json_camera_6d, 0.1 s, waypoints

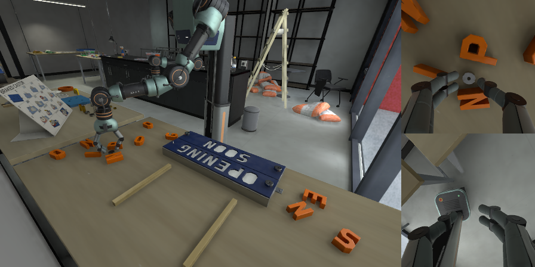R -316 -282 1324, -3 89 46, -26 -45 85, 38, tips 0 -28 145, 12 27 146, -12 27 146. L -405 66 811, -7 89 45, 93 -11 35, 34, tips 0 26 145, 12 -25 146, -12 -25 146. Base. Camera 479, 3 -89 -46
{"right": {"position": [-0.316, -0.282, 1.324], "rotation": [-0.966, 0.094, -0.241, -0.257, -0.453, 0.854], "gripper": 0.038, "thumb": [0.000, -0.028, 0.145], "index": [0.012, 0.027, 0.146], "middle": [-0.012, 0.027, 0.146]}, "left": {"position": [-0.405, 0.066, 0.811], "rotation": [-0.364, -0.440, 0.821, 0.929, -0.109, 0.354], "gripper": 0.034, "thumb": [0.000, 0.026, 0.145], "index": [0.012, -0.025, 0.146], "middle": [-0.012, -0.025, 0.146]}, "base": [0.000, 0.000, 0.000]}

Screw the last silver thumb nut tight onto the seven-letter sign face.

{"right": {"position": [-0.316, -0.282, 1.324], "rotation": [-0.967, 0.091, -0.237, -0.252, -0.453, 0.855], "gripper": 0.038, "thumb": [0.000, -0.028, 0.145], "index": [0.012, 0.027, 0.146], "middle": [-0.012, 0.027, 0.146]}, "left": {"position": [-0.406, 0.080, 0.818], "rotation": [-0.364, -0.439, 0.821, 0.929, -0.107, 0.355], "gripper": 0.036, "thumb": [0.000, 0.027, 0.146], "index": [0.012, -0.026, 0.147], "middle": [-0.012, -0.026, 0.146]}, "base": [0.000, 0.000, 0.000]}
